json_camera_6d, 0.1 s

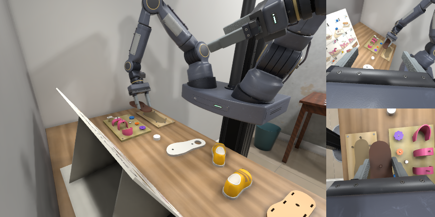R -102 -13 852, 28 96 -3, -79 21 -58, 54. L 140 -169 373, -69 13 71, 51 -60 62, 110. Base. Camera 1173, 2 -93 -37
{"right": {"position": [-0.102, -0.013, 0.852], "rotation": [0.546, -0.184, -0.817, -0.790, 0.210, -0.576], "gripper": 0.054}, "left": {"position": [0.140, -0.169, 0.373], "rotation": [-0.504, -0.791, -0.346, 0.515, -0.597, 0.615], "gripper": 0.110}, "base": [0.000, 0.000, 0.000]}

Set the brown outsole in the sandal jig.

{"right": {"position": [-0.099, -0.012, 0.853], "rotation": [0.548, -0.184, -0.816, -0.789, 0.211, -0.577], "gripper": 0.044}, "left": {"position": [0.140, -0.169, 0.373], "rotation": [-0.504, -0.792, -0.345, 0.515, -0.596, 0.616], "gripper": 0.110}, "base": [0.000, 0.000, 0.000]}
